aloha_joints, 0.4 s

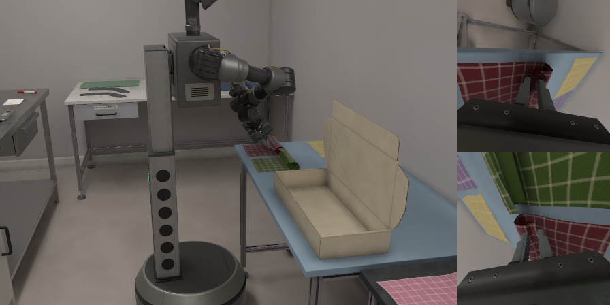R joints 76 -15 -124 104 -79 -56 128, 420 41 55, 59 15 -79, -80 4 -59, 18. L joints 64 44 -117 127 -9 -66 27, 427 186 56, 58 -20 -79, 80 -4 59, 16. Torso joints 816. Base. Camera -221 -1989 776, 20 92 -34, 98 -21 -1
[1.116, 0.770, -2.048, 2.214, -0.161, -1.145, 0.463, 0.14, 1.331, -0.261, -2.166, 1.823, -1.380, -0.975, 2.239, 0.16, 0.816, 0.000, 0.000, 0.000]

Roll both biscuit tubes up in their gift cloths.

[1.113, 0.775, -2.053, 2.227, -0.145, -1.155, 0.449, 0.17, 1.341, -0.280, -2.179, 1.833, -1.397, -0.964, 2.283, 0.16, 0.815, 0.000, 0.000, 0.000]
